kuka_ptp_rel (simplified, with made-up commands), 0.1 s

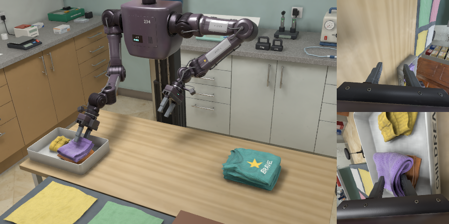R joints 12 -6 -27 81 37 -50 -93, 624 -82 71, 69 -8 -72, -71 9 -70, 40. L joints -18 95 -47 144 28 -36 -28, 360 229 159, 72 -20 -67, 64 -18 74, 50. Torso joints 822. Base. Camera 1679 1015 985, -76 -44 -47, -47 88 -5

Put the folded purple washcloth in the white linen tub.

R: PTP_REL {A1 1.38, A2 -0.49, A3 0.52, A4 -0.95, A5 0.48, A6 -2.68, A7 -0.35}
R: GRIP(69.8)
